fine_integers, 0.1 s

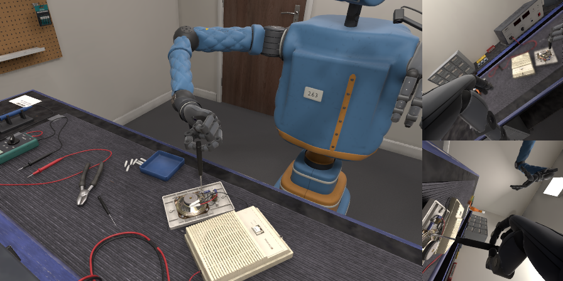R 654 -175 154, 93 32 -20, -25 92 31, 0, tips 17 34 108, 25 55 109, 6 45 63, -14 43 56. L 438 201 280, 0 0 -100, -100 0 0, 96, tips 17 13 122, 29 -106 123, 6 -107 125, -18 -107 121. Camera 1105 159 548, -70 -46 -55, -55 83 0
65390,-17521,15389,-22,17928,4735,0,1724,3377,10801,2465,5495,10884,560,4477,6276,-1359,4323,5643,43846,20110,28046,22215,-22194,-42,9600,1693,1263,12196,2906,-10598,12349,560,-10691,12459,-1799,-10701,12100

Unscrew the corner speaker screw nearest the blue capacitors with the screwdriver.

65343,-17763,15339,1054,17861,3994,0,2031,4773,10204,2366,4099,9889,560,4478,6267,-1349,4327,5636,43860,20098,28027,22219,-22202,-33,9600,1693,1263,12197,2906,-10598,12349,560,-10691,12459,-1799,-10701,12100
